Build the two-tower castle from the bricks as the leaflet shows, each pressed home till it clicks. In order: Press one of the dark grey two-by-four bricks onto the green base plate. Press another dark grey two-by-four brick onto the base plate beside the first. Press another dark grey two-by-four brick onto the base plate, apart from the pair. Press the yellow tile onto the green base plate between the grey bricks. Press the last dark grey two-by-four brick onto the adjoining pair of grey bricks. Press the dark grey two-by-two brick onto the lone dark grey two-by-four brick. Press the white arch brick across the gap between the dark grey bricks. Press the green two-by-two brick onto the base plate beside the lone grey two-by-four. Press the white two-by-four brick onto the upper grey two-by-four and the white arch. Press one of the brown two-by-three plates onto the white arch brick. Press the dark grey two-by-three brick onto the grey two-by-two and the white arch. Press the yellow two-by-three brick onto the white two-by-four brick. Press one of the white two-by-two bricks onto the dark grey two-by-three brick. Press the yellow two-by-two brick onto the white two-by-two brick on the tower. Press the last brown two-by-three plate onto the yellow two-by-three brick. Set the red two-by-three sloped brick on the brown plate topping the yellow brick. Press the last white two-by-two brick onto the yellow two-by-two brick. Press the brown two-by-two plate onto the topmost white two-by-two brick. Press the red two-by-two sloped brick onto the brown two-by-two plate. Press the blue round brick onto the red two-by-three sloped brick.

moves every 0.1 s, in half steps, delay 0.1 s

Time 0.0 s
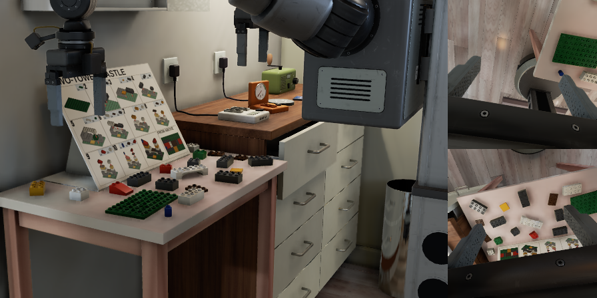C513 R515527606500600500454500411110e542446661 L430546524500600500546500589110e451460468

hold
B499500505
B495500517
B490500534
R502498495 L501498493 B485499551
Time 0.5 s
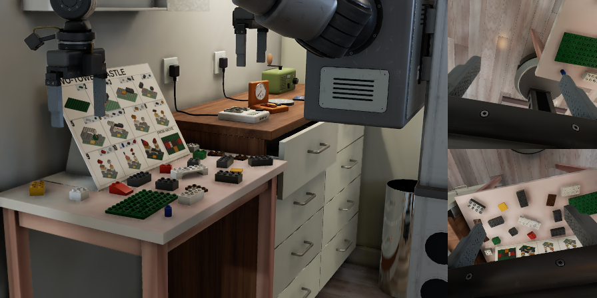C513 R513528603500600500458500409110e538446658 L432547516500600499542500591110e456460462

L504498489 B481499562
R501498493 B479499568
B479499570
B480499568
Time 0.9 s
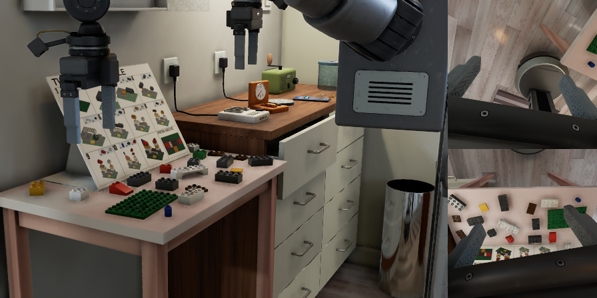C513 R510527584500600500477500403110e523446644 L447546483500600500523500597110e480460435

B482499560
B485499549
B489500535
R499500503 L499500503 B495500516
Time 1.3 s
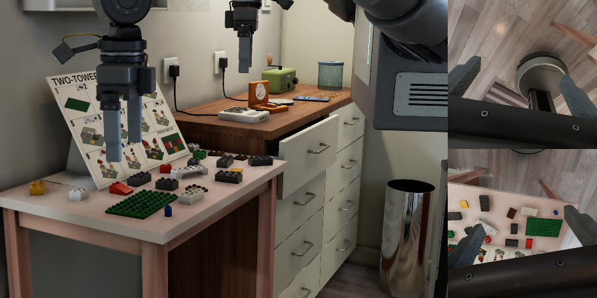C513 R510527570500600500492500400110e513446631 L464546460500600500508500600110e503460418

L496500506
R497502508
hold
L502500499
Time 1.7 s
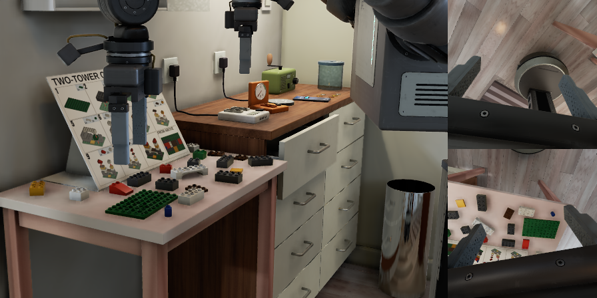C513 R509528571500600500492500400110e513446631 L463546461500600500508500600110e503460418

hold
hold
hold
hold
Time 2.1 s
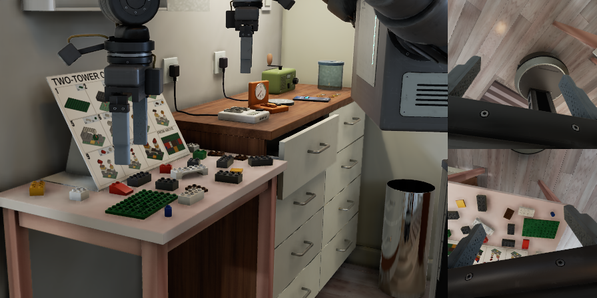C513 R509527570500600500492500400110e513446631 L463546461500600500508500600110e503460418

hold
hold
R496510520500512500500e510498515
R489524543500528500460e520496533
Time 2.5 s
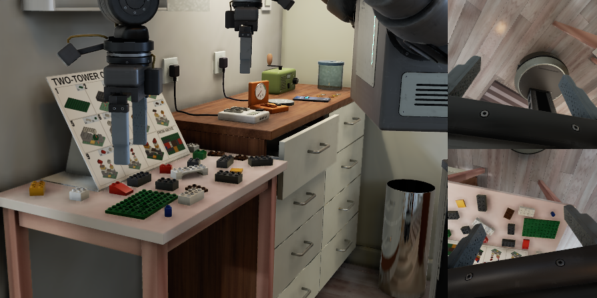C513 R509528572500600500489500401110e514446633 L463546461500600500508500600110e503460418

R483538568500544500460e528500551
R479548585500560500460e526518565
R479554596500572500460e523540582
R481558604500580500460e525554586
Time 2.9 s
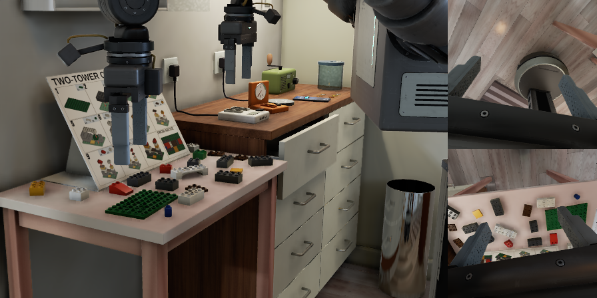C513 R505538589500600500450500414079e519450646 L463546461500600500508500600110e503460418

R487560604501584502469e531552580
R491558602501586502500e542534571
R498558598500586500500e545538567
R503556596500586500500
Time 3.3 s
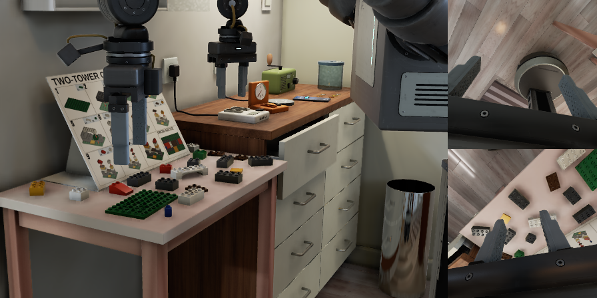C513 R503552613500600499406500467048e527459662 L463546461500600500508500600110e503460418

R512558596503586501500
R518556593503586501500
R529556590500586500500
R541556587500586500500
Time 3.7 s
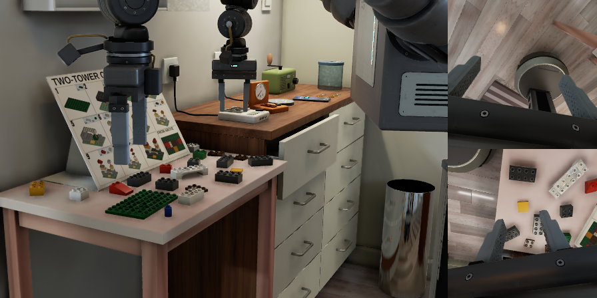C513 R507562630500600500402500521048e539472676 L463546461500600500508500600110e503460418

R553558583500586500500
R558560581503586501500
R562570579502584499500
R556576571500580500500
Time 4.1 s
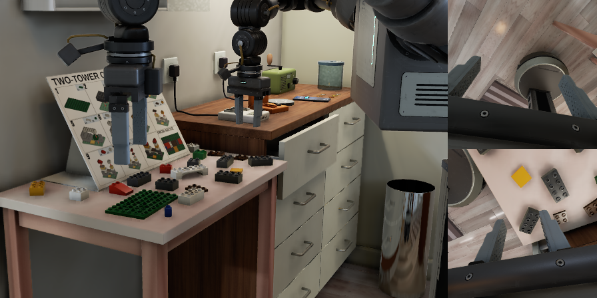C513 R518576647500600500433500575048e558486687 L463546461500600500508500600110e503460418

R544580556500570500500
R531576538503556501500
R517560521503536501500e516536506
R506542508500520500500e506528504
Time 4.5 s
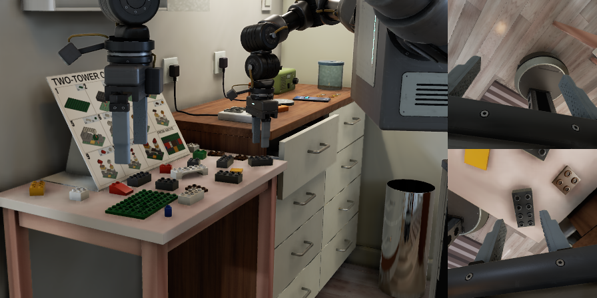C513 R525591656500600500470500595048e567495690 L463546461500600500508500600110e503460418

R501522502500510500500e501516502
hold
hold
hold
R500500500
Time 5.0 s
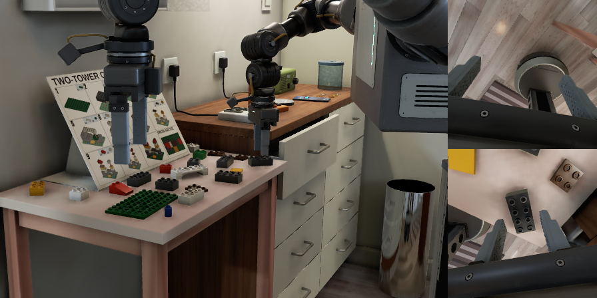C513 R526594656500600500474500597048e567497690 L463546461500600500508500600110e503460418

hold
R500508500
R499522498
R499530498
R499530498e497516499
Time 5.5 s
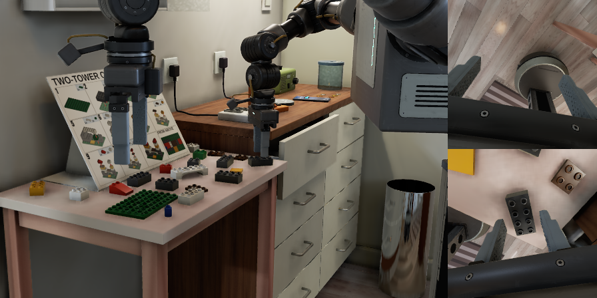C513 R526597656500600500474500596048e565498690 L463546461500600500508500600110e503460418

R502522499500500500460
R502512499500500500460
R500504500501500502460
R500500500500500500468
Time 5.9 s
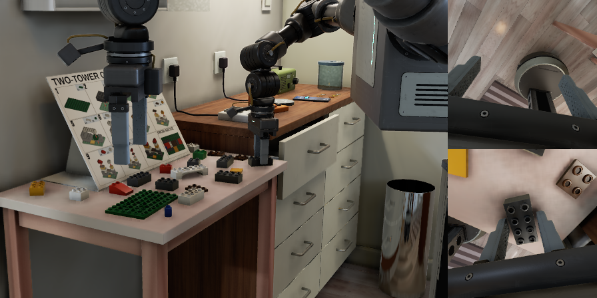C513 R526601656500600500474500597031e565500690 L463546461500600500508500600110e503460418

hold
hold
hold
hold
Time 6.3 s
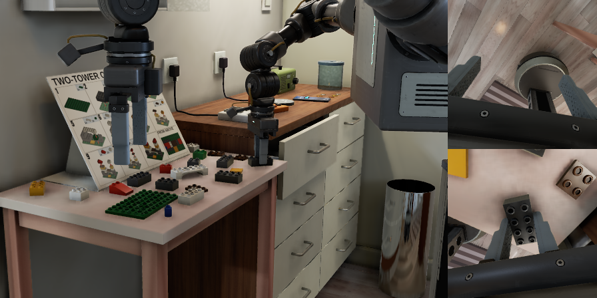C513 R526601656500600500474500597031e565500690 L463546461500600500508500600110e503460418

hold
R497480495500502500500
R488460484500508500500
R469456457500524500500
R451468428500538500500
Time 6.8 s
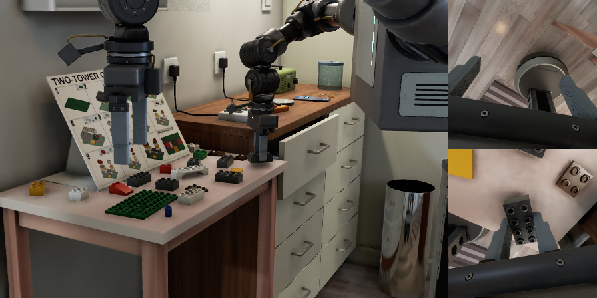C513 R524596654500600500478500598031e562499689 L463546461500600500508500600110e503460418

R435482409500550500500
R426494400500558500500
R426498396500564500500e371494433 Le500500500
R429500397498566501500e382496428
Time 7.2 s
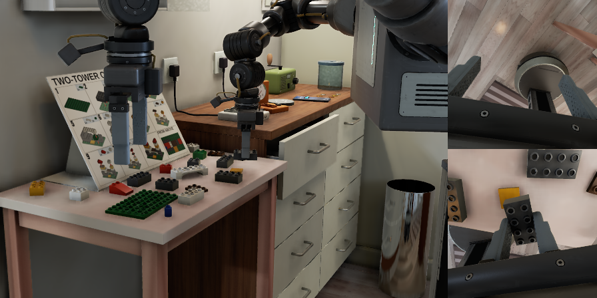C513 R510593634500600500516500599031e536497678 L463546461500600500508500600110e503460418

R427498397498568501500e390500422
R427500397500572500500e400502415
R427500397500572500500
R426500396500572500500
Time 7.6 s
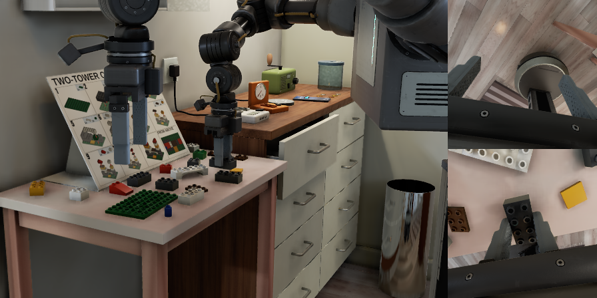C513 R495593613500600500562500579031e514498660 L463546461500600500508500600110e503460418

R426500396498574501500
R426500396498574501500
R428500399500570500500e440492391
R428500399501568502500e446488386
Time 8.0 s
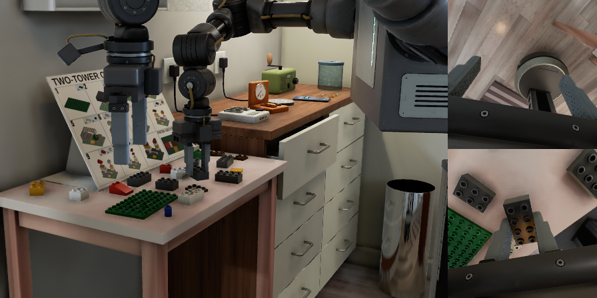C513 R477593588501600500595499531031e500499638 L463546461500600500508500600110e503460418

R424498396501568502500e459500386
R429500397500564500500e467504383
R434500407500556500500e472500385
R442502419499548503500e482504400
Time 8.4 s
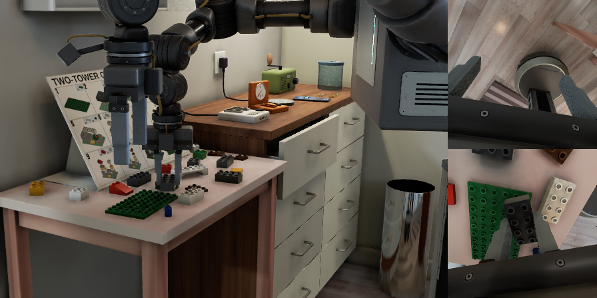C513 R462593567501600500599499485031e492499613 L463547461500600500508500600110e503459418

R450504433499538503500
R461506446501530502500
R475514465500520500500
R485518478498512501500
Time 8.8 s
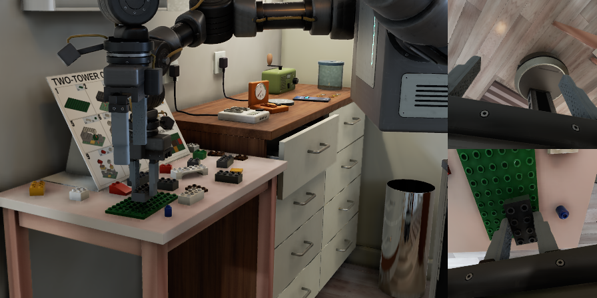C513 R454594555500600500593500464031e490502597 L463546461500600500508500600110e503460418

R492516493
R497512499500502500500
hold
hold
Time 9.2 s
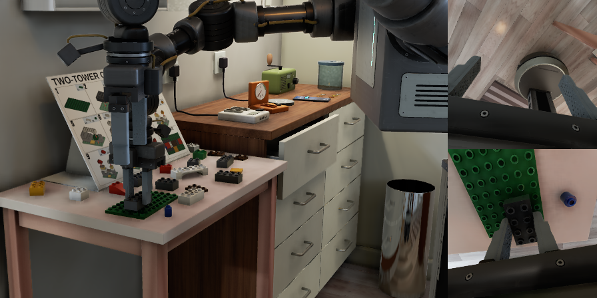C513 R452597554500600500592500460031e491504595 L463546461500600500508500600110e503460418

hold
R501508502501500502500
R499514503
R500518500
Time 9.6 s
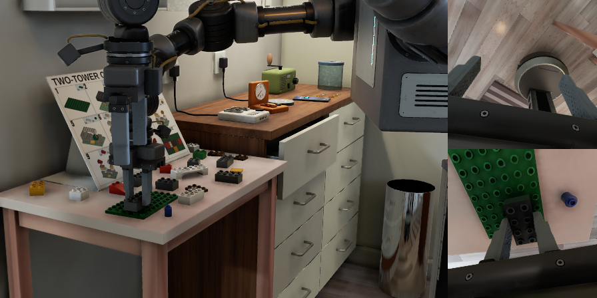C513 R452599554499600500592501460031e491505595 L463546461500600500508500600110e503460418

R502520499
R502524499
R502528499
R502530499
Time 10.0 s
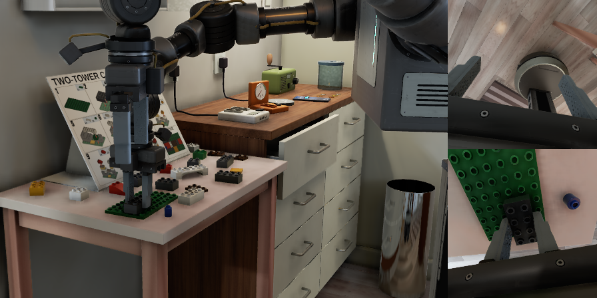C513 R452599554499600500592501460031e491506594 L464546461500600500508500600110e503460418

hold
hold
R503514501
R503504501500500500510
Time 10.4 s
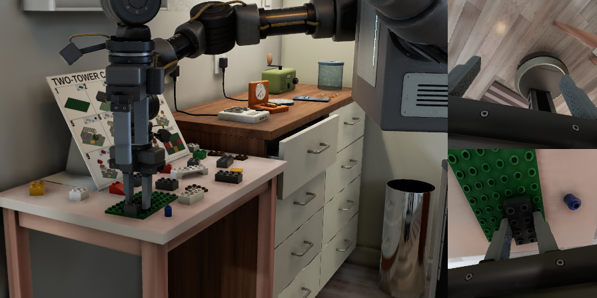C513 R452600554499600500592501460031e491506595 L464546461500600500508500600110e503460418

R503500501
hold
hold
R500496500
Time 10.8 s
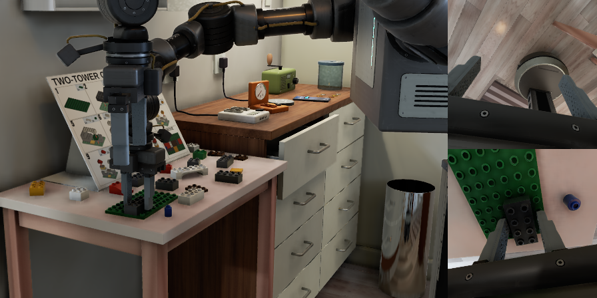C513 R452600554499600500592501460041e491506595 L463546461500600500508500600110e503460418

R500478504500496500500
R503460516500486500500
R512456548500464500500
R520464579500442500539e503450585
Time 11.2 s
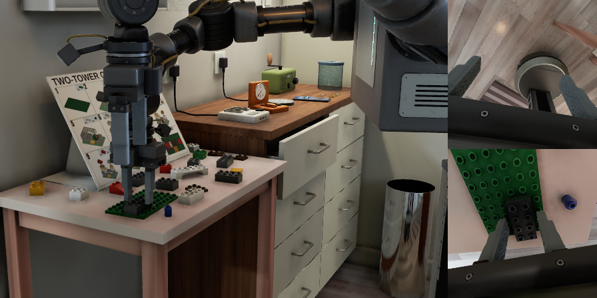C513 R453593558499600500596501472041e490501601 L463546461500600500508500600110e503460418

R519480601502426499500
R516492608502416499500
R505498608501412497500
R492498605499412498500
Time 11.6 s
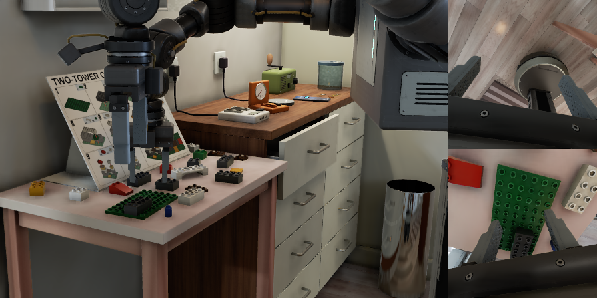C513 R457590577499600500598501522075e493492620 L463546461500600500508500600110e503459418

R477498602500414500500
R466498600500416500500
R458502593500424500500e508498523
R462510578500436500500e506522522
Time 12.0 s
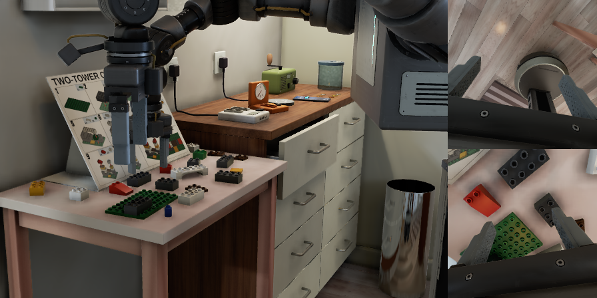C513 R451590599500600500567500574080e496489629 L463546461500600500508500600110e503460418

R475518554501456502500
R487524528501476502500
R494518510501488502500
R498506501
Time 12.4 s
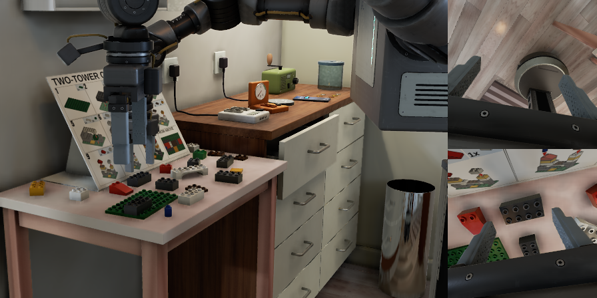C513 R446594609500600500543500590080e496494630 L463546461500600500508500600110e503460418

hold
hold
R500514500
R499528498
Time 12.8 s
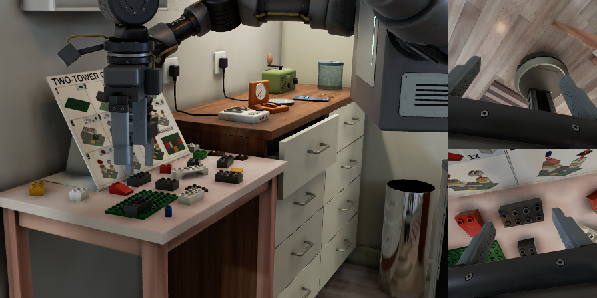C513 R446594609499600500543500590080e496495630 L463546461500600500508500600110e503460418

R499532498e496534495
R499526498502502499460e499532494
R501518502502502499460
R502510499500500500460
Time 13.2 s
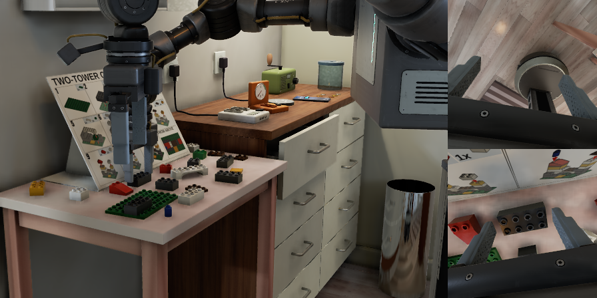C513 R446601608500600501543500590080e496501629 L463547461500600500508500600110e503460418

R500500500498500501460
R500500500500500500460
R500500500500500500490
R500500500500500500490
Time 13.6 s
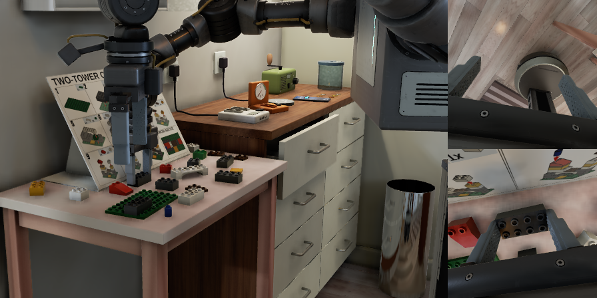C513 R446601608500600500543500590063e496501629 L463546461500600500508500600110e503459418

R500500500500500500490
hold
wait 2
R500480496
R500460487
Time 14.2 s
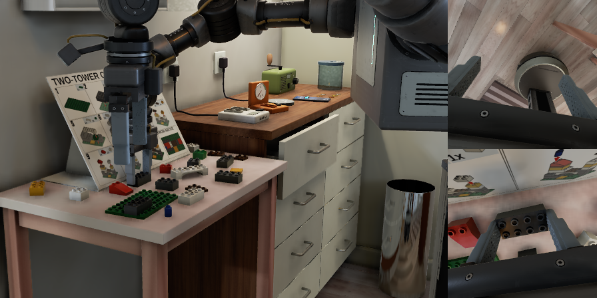C513 R446601608500600500543500590063e496500629 L463546461500600500508500600110e503459418

R499454456
R500462425
R497470400500498500500
R495480387
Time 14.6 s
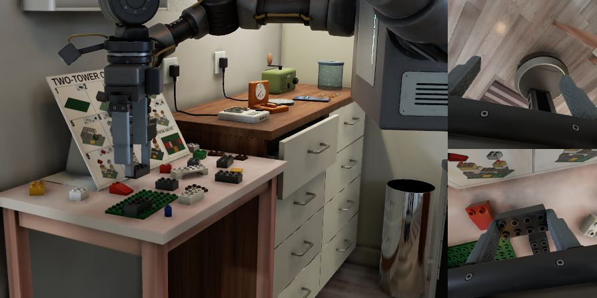C513 R446592597500600500543500590063e494495622 L463546461500600500508500600110e503459418

R497488382499496498500
R497494386
R499498394500498500500
R498504408
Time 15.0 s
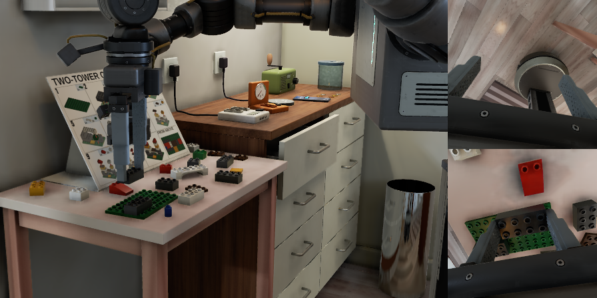C513 R445590573500600500541500591063e491496604 L463546461500600500508500600110e503459418

R497514424
R498522444500498500500
R500526467
R499524485
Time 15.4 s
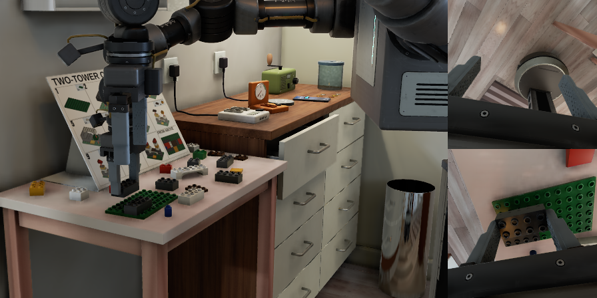C513 R444594558500600500540499591063e491500591 L463546461500600500508500600110e503459418

R500520496
R500512500
R499506503
hold
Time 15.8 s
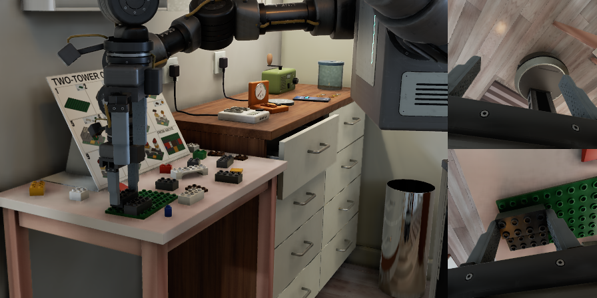C513 R444597557500600500540500591063e491503590 L463546461500600500508500600110e503459418

R500500500
hold
R502500499
R505508497
R507516497
